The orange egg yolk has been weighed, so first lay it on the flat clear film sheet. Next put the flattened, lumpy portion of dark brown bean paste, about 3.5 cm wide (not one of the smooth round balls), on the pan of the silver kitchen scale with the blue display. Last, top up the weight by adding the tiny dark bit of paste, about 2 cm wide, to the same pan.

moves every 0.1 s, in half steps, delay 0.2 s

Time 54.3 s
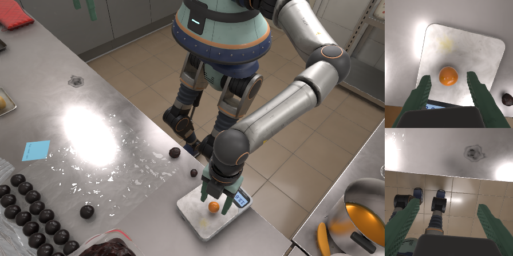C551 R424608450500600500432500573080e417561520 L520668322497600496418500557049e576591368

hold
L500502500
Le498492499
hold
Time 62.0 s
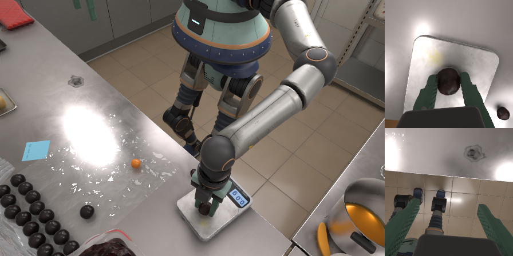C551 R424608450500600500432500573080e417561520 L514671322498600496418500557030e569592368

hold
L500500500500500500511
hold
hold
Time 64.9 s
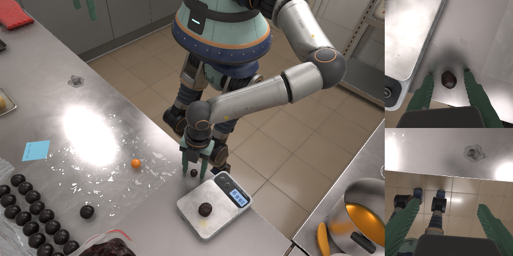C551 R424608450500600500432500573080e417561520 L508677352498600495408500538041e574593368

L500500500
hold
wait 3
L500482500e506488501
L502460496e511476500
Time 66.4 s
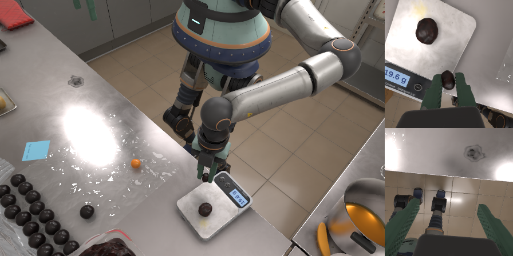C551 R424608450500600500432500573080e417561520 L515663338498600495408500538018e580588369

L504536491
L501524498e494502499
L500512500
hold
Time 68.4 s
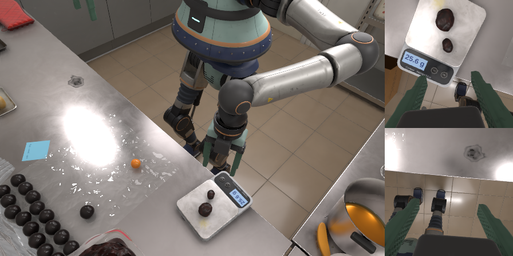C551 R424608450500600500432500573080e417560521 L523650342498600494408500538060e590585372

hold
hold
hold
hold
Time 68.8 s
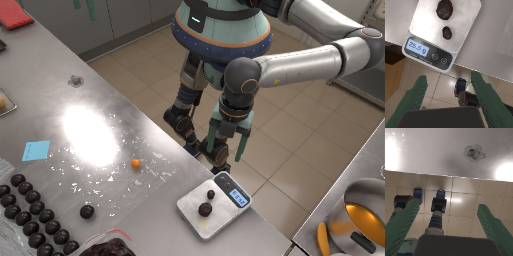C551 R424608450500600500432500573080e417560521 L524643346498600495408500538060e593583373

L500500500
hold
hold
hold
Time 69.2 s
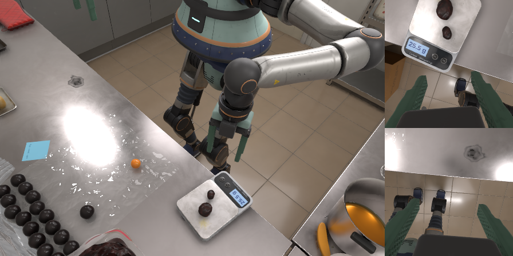C551 R424608450500600500432500573080e417560521 L524643346498600495408500538060e593583373

hold
hold
hold
hold
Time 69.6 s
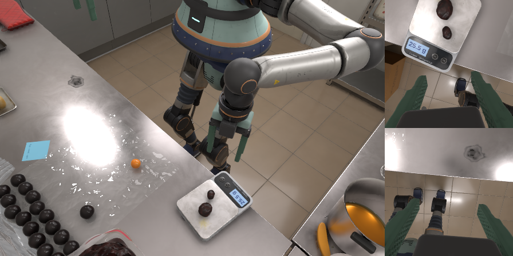C551 R424608450500600500432500573080e417560521 L524643346498600495408500538060e593583373

done
